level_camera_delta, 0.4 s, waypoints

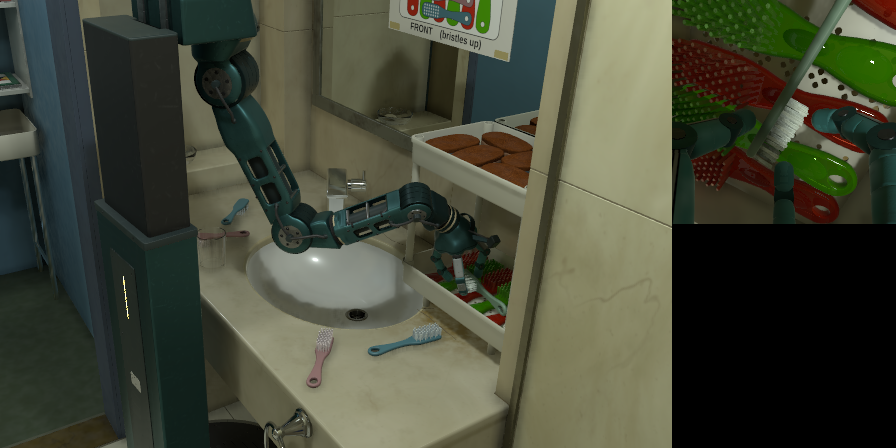R 299 778 1354, 27 96 10, -89 28 -35, 55, tips 0 -36 152, 31 18 152, -31 18 153. Base. Camera 855, 1 43 90, 100 -3 0

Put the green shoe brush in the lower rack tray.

R501500499500500500479t500508500i493496500m509495499 B500500500
